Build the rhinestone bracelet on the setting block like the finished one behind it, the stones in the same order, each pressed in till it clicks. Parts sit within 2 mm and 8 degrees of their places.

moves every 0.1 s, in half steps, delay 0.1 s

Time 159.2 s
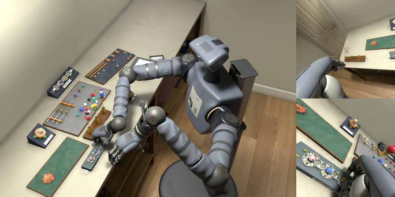C544 R440852524497600501407497537005t518532607i518559608m506544568r490541560l479540554e475792594 L482764443500600500596500528096t515512623i521394624m504394625r487393622l472396602e562762417

R500498500t500501500m500500502r500500502l500500502
R503490501l500499503
R503486501m500499505r500500502
R500490500r500500502l500499502
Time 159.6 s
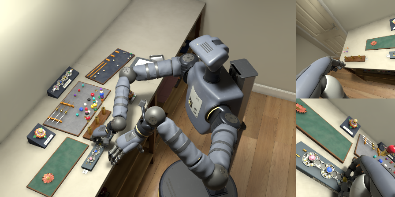C544 R441851524497600501407497537008t518531607i518563608m506544569r490541562l479540556e475792594 L482764443500600500596500528096t515512623i521394624m504394625r487393622l472396602e562762417

Rl500500502
Rm500500502r500500502
Rr500500502
Rt500504500i501495500r500499502l500500501
Rt500505500
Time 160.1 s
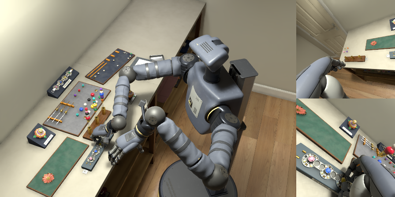C544 R440850524497600501407497537007t518531607i518563608m506543574r490541564l478539559e475791594 L482764443500600500596500528096t515512623i521394624m504394625r487393622l472396602e562762417

Ri501495500
Ri501495500
Ri500495500
Rt500501499i500495499
